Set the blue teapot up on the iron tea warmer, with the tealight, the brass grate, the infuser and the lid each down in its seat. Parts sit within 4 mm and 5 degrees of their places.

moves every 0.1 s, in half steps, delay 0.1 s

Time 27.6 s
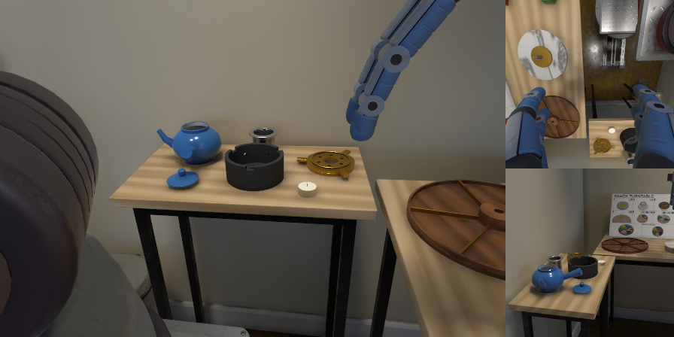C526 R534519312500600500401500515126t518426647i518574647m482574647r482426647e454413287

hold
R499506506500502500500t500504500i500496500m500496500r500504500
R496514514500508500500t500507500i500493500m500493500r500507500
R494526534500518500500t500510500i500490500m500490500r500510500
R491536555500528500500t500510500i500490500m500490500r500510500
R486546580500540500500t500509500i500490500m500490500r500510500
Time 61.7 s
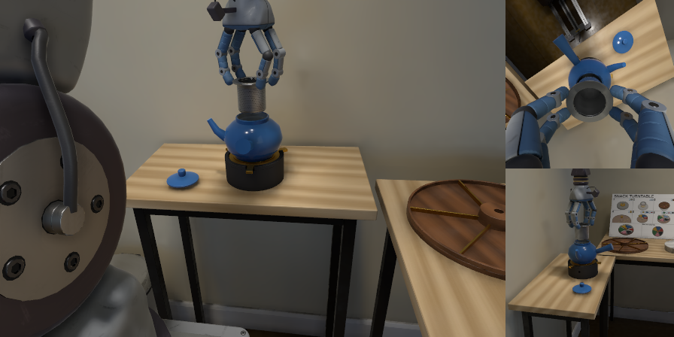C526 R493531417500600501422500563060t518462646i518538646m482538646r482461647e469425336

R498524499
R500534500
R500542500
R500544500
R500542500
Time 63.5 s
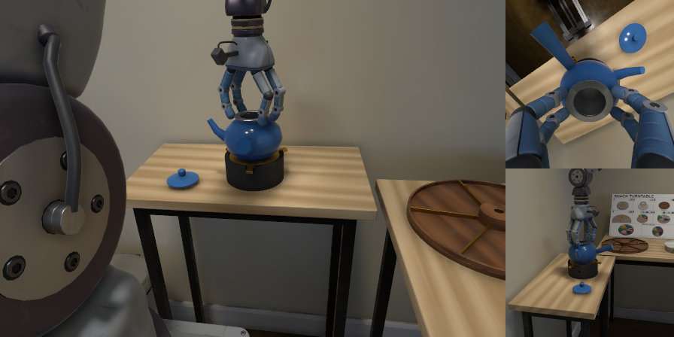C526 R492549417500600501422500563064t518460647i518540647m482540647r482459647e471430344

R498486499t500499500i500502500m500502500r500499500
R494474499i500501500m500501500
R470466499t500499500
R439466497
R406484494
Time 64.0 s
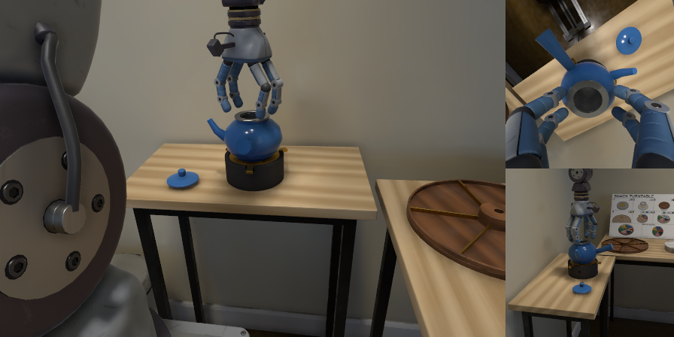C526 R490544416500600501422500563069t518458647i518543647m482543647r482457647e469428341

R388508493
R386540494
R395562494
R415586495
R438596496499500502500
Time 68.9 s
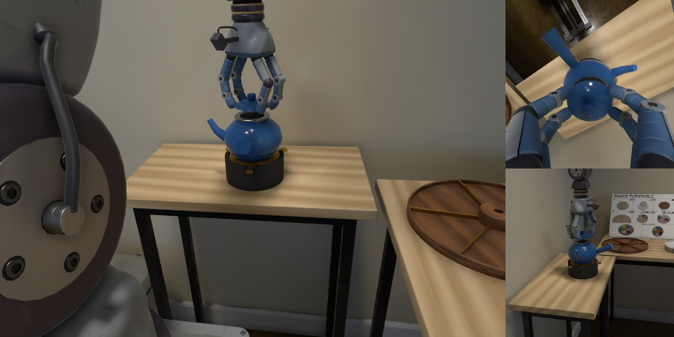C526 R493543417500600500422500563056t519464646i518536646m482537646r482463647e471428341

R498506499
R498512499
R498516499
R500516500
R500514500
R500508500t500506499i500491499m500491499r500509499
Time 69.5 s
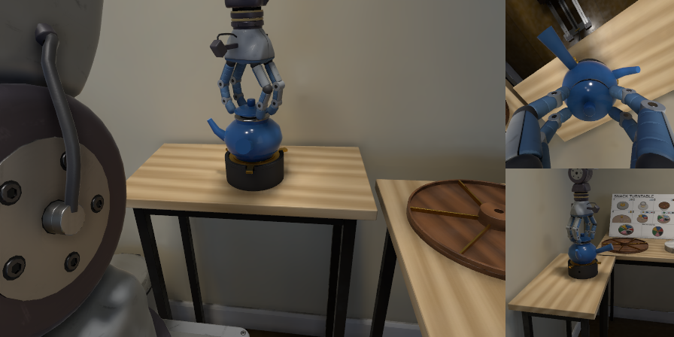C526 R492546416500600500422500563056t519464646i518536646m482537646r482463647e471429343

R500504500t500502500i500497500m500497500r500503500
R500504500t500499500i500501500m500501500r500499500
R500502500
Rt500499500i500501500m500501500r500499500
Rt500499500i500501500m500501500r500499500
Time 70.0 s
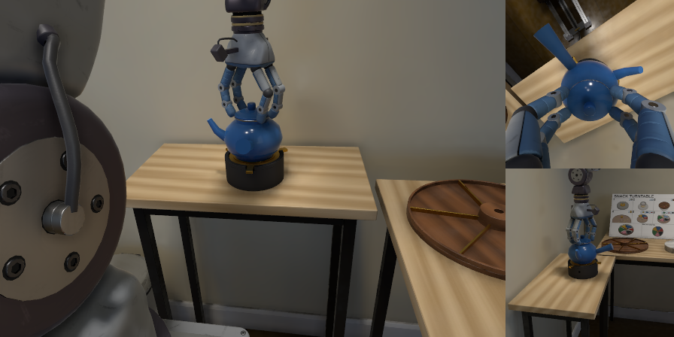C526 R492547416500600500422500563059t519462647i518538646m482538646r482462647e471430343

Rt500497500i500503500m500503500r500497500
Rt500494500i500507500m500507500r500493500
R500498500t500498500i500503500m500502500r500497500
R500488500t500496500i500504500m500504500r500496500
R499472497t500494500i500505500m500505500r500495500
R500448493t500491500i500509500m500509500r500491500
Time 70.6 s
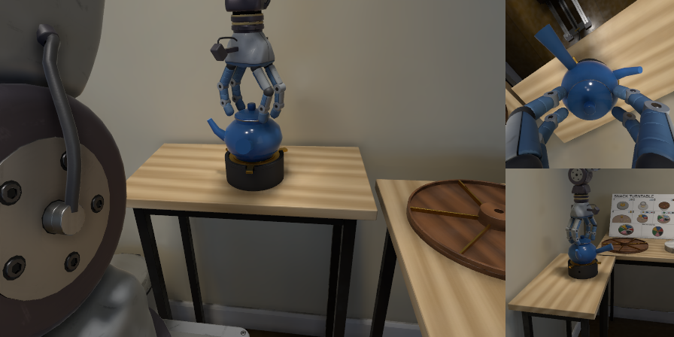C526 R492546416500600500422500563068t519458647i518542646m482543647r482457647e471429343

R497432485t500489500i500511500m500511500r500489500
R496422475t500489500i500512500m500511500r500489500
R495426469i500508500
R494442466
R495464472
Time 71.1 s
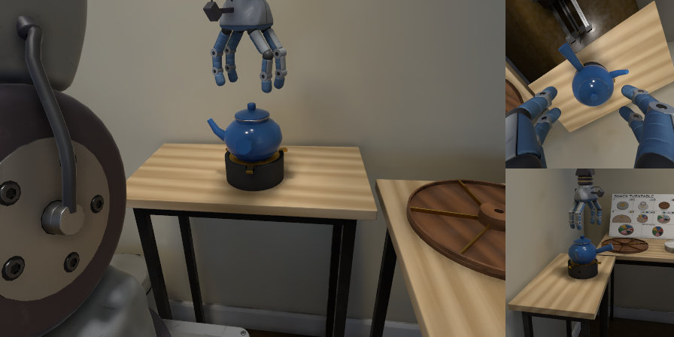C526 R492529411500600501422500563097t519443647i518556647m482556647r482444647e468423331

R498486480
R497500489
R498504496
hold
hold
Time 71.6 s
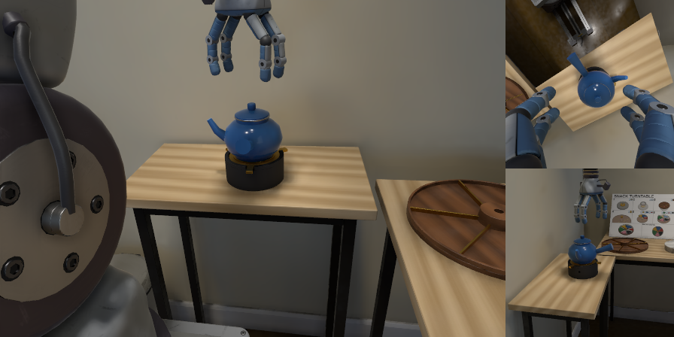C526 R491525407500600500422500563100t519442647i518558647m482557647r482442647e466420326

hold
hold
hold
hold
hold
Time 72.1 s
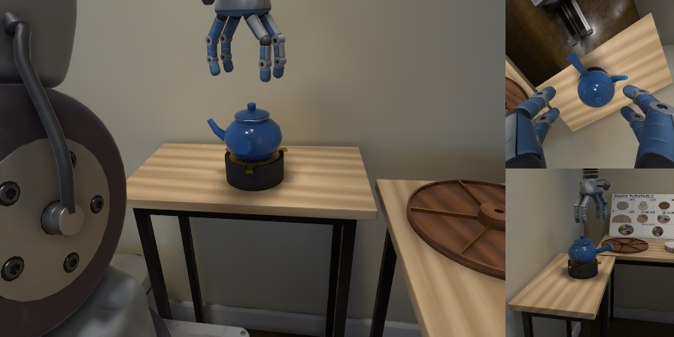C526 R491525407500600500422500563100t519442647i518558647m482557647r482442647e466421326

hold
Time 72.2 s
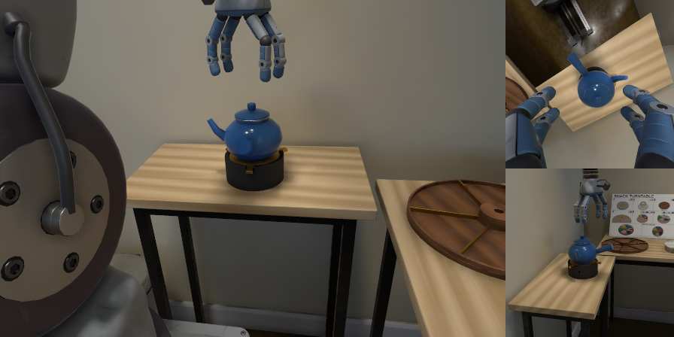C526 R491525407500600500422500563100t519442647i518558647m482557647r482442647e466421326

hold
hold
hold
hold
hold
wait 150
done
